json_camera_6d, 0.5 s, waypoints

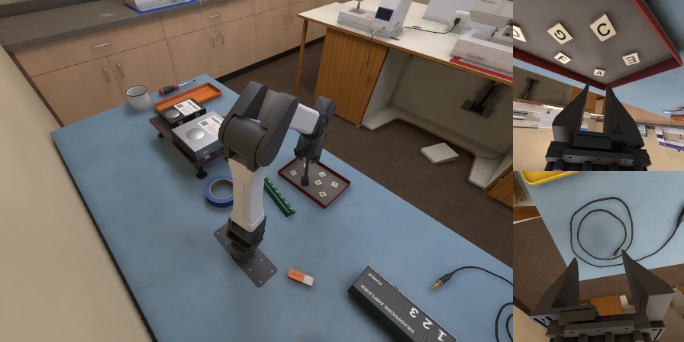R 614 303 438, -5 68 73, -65 -57 49, 75. L 172 -35 846, 20 18 96, -94 -26 24, 30. Camera 1444, 0 -67 -74
{"right": {"position": [0.614, 0.303, 0.438], "rotation": [-0.756, 0.452, -0.474, -0.653, -0.574, 0.495], "gripper": 0.075}, "left": {"position": [0.172, -0.035, 0.846], "rotation": [-0.292, 0.950, -0.113, -0.936, -0.259, 0.239], "gripper": 0.030}}

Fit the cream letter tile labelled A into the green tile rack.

{"right": {"position": [0.614, 0.303, 0.438], "rotation": [-0.756, 0.452, -0.474, -0.653, -0.574, 0.495], "gripper": 0.075}, "left": {"position": [0.174, -0.018, 0.865], "rotation": [-0.294, 0.948, -0.118, -0.935, -0.261, 0.239], "gripper": 0.030}}
